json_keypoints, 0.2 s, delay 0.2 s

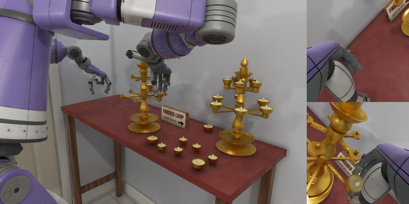R 445 -170 181, 4 1 -100, 100 6 4, 34, tips 15 21 124, 24 69 125, 6 70 125, -10 43 56. L 505 201 122, 0 1 -100, -83 56 0, 52, tips 15 -13 124, 24 -80 125, 6 -81 126, -10 -40 66. Base. Camera -406 -649 431, 82 49 -29, 51 -86 1
{"right": {"points": [440.1, -171.2, 300.9, 418.5, -171.8, 179.8, 472.4, -168.7, 182.3], "thumb": [14.7, 20.9, 124.0], "index": [24.3, 69.5, 124.9], "middle": [5.7, 70.2, 124.9], "ring": [-9.9, 42.8, 55.8]}, "left": {"points": [504.4, 200.5, 242.4, 474.9, 221.5, 122.5, 534.5, 180.8, 122.4], "thumb": [15.1, -13.3, 124.4], "index": [23.7, -80.3, 125.4], "middle": [6.4, -80.6, 125.5], "ring": [-9.8, -40.3, 66.0]}, "base": [0.0, 0.0, 0.000]}

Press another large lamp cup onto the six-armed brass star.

{"right": {"points": [439.2, -175.3, 321.3, 414.6, -176.0, 200.1, 474.4, -172.5, 202.7], "thumb": [14.5, 16.9, 124.1], "index": [24.2, 72.0, 124.8], "middle": [5.3, 72.7, 125.0], "ring": [-9.9, 42.8, 55.7]}, "left": {"points": [505.0, 200.6, 242.7, 475.5, 221.6, 122.8, 535.1, 180.9, 122.7], "thumb": [15.2, -12.8, 124.4], "index": [23.6, -80.9, 125.4], "middle": [6.4, -80.9, 125.5], "ring": [-9.8, -40.3, 66.1]}}
